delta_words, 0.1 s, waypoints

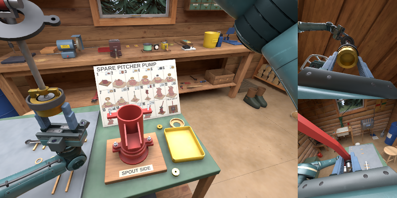R -227 -55 279, -87 41 -27, -29 -1 96, 21. L -237 207 262, 4 -100 1, -100 -4 0, 58. Base. Head -11 34. Camera 506, 0 57 82, 100 0 0

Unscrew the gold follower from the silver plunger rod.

R right 2 up 5 near 1 tipnear 1 tipleft 1 close 21 L down 1 near 1 tipnear 1 cw 23 close 11 B500500500 E504497
